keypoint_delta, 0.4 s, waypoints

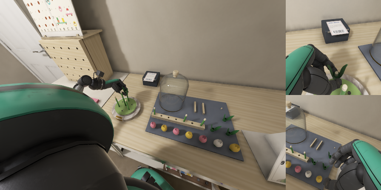R 359 216 74, -41 91 12, 29 0 96, 30, tips 15 24 125, 21 69 126, 4 70 125, -12 70 122, -28 72 109. L -145 387 431, 59 79 -18, -31 1 -95, 3, tips 16 -34 124, 16 -60 126, 7 -44 66, -10 -42 58, -21 -40 53. Base. Head 42 38. Camera 500, -7 70 72, 100 10 0

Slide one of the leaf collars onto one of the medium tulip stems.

R500500500502500504499500496t500500500i500500500m500499500l500500500 L499545496505499511500499503t501495499i501506498m500500500r500500500l500500500 B500500500
